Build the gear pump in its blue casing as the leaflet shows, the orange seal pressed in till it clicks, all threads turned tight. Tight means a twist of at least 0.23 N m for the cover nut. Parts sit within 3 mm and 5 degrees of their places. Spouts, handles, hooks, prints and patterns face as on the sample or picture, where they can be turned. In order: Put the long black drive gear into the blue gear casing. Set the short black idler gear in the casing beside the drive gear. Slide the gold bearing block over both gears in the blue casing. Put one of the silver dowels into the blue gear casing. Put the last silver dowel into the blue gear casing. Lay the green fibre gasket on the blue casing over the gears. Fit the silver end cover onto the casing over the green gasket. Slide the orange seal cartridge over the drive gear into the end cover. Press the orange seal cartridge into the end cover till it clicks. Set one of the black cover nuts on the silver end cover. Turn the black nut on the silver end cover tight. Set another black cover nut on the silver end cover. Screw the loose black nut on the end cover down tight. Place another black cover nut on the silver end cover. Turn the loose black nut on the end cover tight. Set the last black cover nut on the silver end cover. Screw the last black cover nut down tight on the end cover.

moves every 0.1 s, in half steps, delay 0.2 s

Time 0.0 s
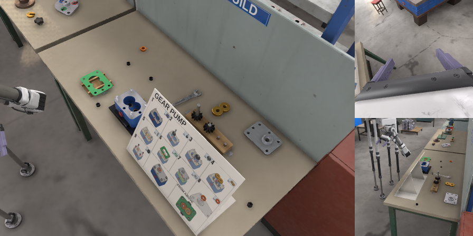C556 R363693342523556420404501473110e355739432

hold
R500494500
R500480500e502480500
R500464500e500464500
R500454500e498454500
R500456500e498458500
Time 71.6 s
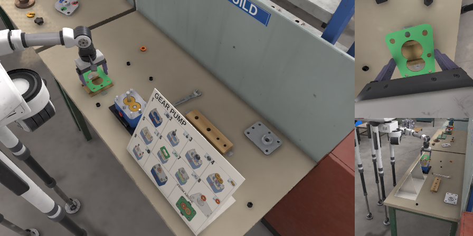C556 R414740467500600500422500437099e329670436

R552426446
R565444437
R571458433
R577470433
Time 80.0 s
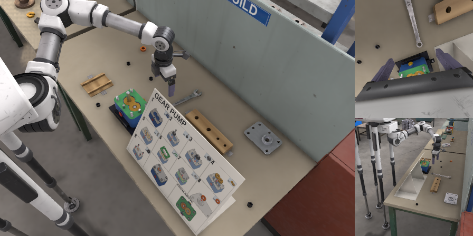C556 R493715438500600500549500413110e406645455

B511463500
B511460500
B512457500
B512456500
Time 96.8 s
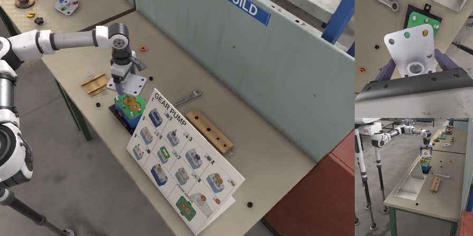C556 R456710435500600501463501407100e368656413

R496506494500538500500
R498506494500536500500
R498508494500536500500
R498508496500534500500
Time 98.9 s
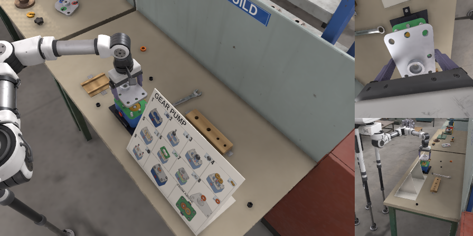C556 R458716429500600501422501437100e368660413

R500530500
R500534500
R500528500
R500520500
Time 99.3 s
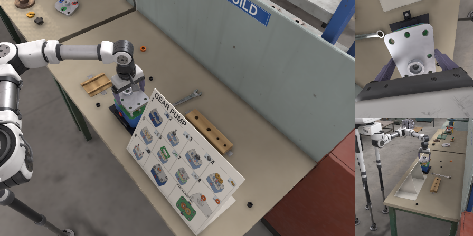C556 R459721427500600501422501437100e369663414

R500514500
R498512500
R500512500
R500516500
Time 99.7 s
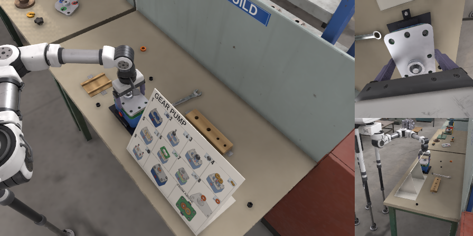C556 R459727427500600501422501437100e370665414

R500520500
R498522502502500498500
R498524502
R498526502
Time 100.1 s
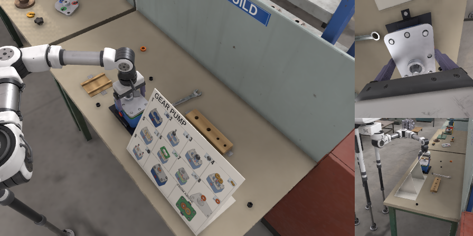C556 R459729427500600500422500437100e370666415

R498528502
R498530500
R498532500
R498534502
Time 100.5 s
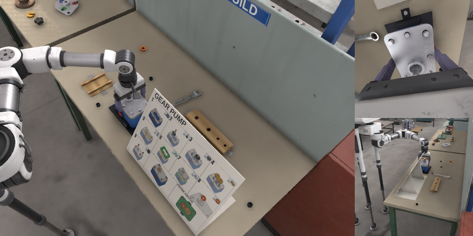C556 R459731427500600502422501437100e370667415

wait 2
R498526502
R498516502
R498508502
R498502502
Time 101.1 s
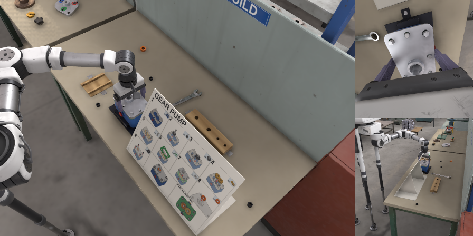C556 R459731427500600502422501437100e370667415

hold
hold
R498504502500500498511
hold
hold
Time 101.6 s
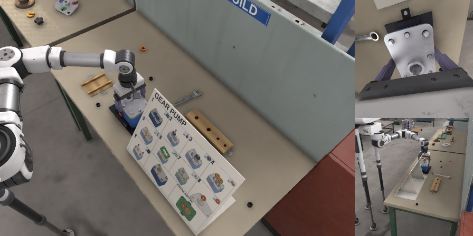C556 R459731427500600502422501437100e370667415

hold
hold
hold
R500488500
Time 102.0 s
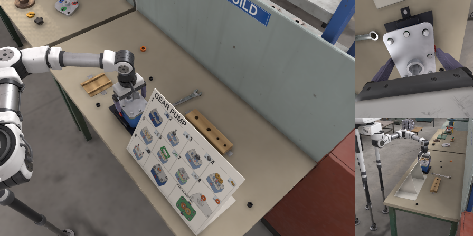C556 R459731427501600501422501437110e369667415

R500474500
R498460500
R496454500
R478452505498496500500
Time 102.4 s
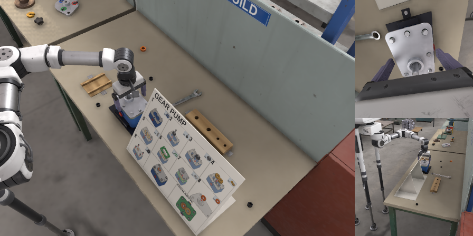C556 R459728427501600501422502437110e369666414

R460454510494490498500
R447464526492478494500
R450474540490470490500
R460486550489464488500
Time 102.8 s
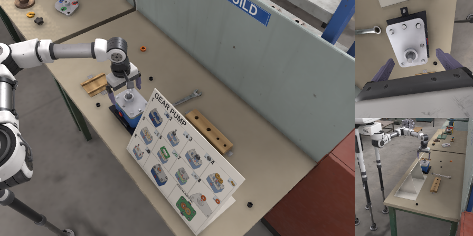C556 R453718429502600499425501433110e365662413

R470492555489464488500e466526489
R478496557489464488500e478528493
R482498559491464486500e482520493
R487498562493464486500e488514496
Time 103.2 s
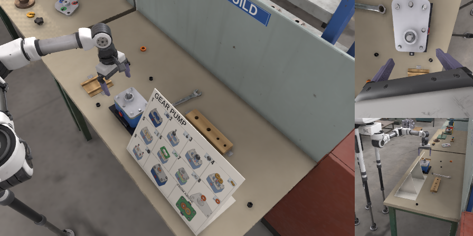C556 R445715439512599493444501417110e356664409

R489498562493464486500
R495498564495462484500
R497502566495462484500
R499502566497464484500
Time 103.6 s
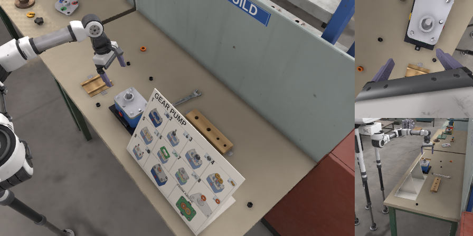C556 R443715451524597492467500406110e353668408

R501502566499464484500
R503502568501464482500
R505502568501464482500
R507502568501464482500
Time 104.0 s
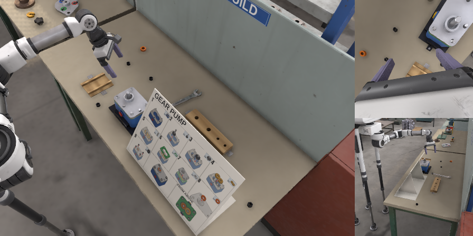C556 R442715465536593498493500400110e353672408

R509502568501462484500
R511504569503462484500
R513506569505464484500
R513506569507464482500
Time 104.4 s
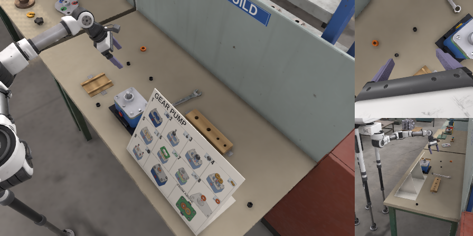C556 R444716479547588509519500402110e354675409

R515506569507464484500
R517508569507464484500
R519508567509464484500
R517510567511462484500
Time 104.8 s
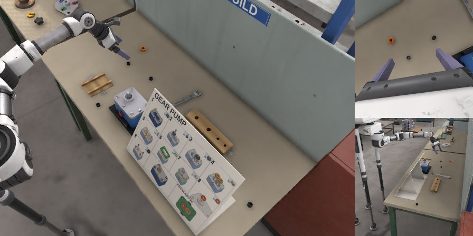C556 R447717493552582525543500410110e357678410

R519510565511462486500
R521514563510462488500
R523516563512464489500
R526518561512464489500
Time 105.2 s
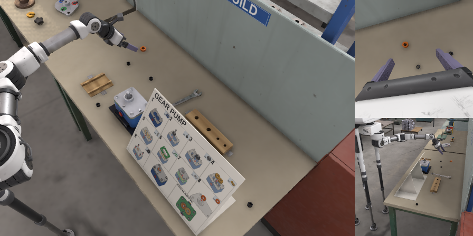C556 R450719506551574543565500424110e361680412

R526522559512464489500
R526528555514462491500
R528534551514462493500
R530546545514466493500
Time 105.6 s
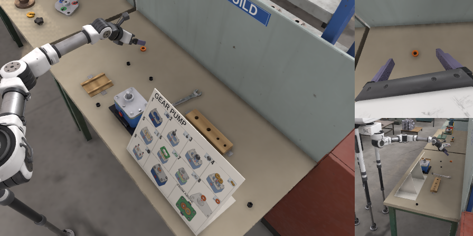C556 R455723519543566561582499443110e370682414

R526556537512474494500
R517556523508484498500
R508540510504492500500
R502520502502496500500
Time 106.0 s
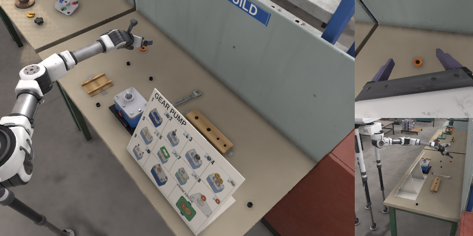C556 R461733527531558575592500462110e382687416

hold
hold
hold
hold
